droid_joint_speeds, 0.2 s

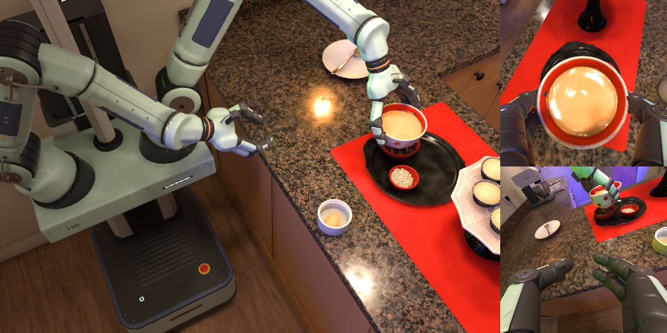R joints -64 40 -1 124 123 28 -49, 243 380 1074, -4 84 -55, 92 -19 -35, 34, tips 0 -29 176, 15 27 178, -15 28 178. L joints 76 6 14 106 15 35 15, 387 728 1048, 49 17 -86, 33 -94 1, 120, tips 0 73 177, 15 -73 178, -15 -68 178. Torso joints 530. Camera 978 26 2047, -54 23 -81, 45 89 -4

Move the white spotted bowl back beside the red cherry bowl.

[0.00, 0.00, 0.00, 0.00, 0.00, 0.00, 0.00, 0.78, 0.000, 0.000, 0.000, 0.000, 0.000, 0.000, 0.000, 0.000, 0.000, -0.33, 0.37, -0.10, -0.55, -0.49, 0.01, 0.66, 0.31, 0.000, 0.000, 0.000, 0.000, 0.000, 0.000, 0.000, 0.000, 0.000, 0.000]
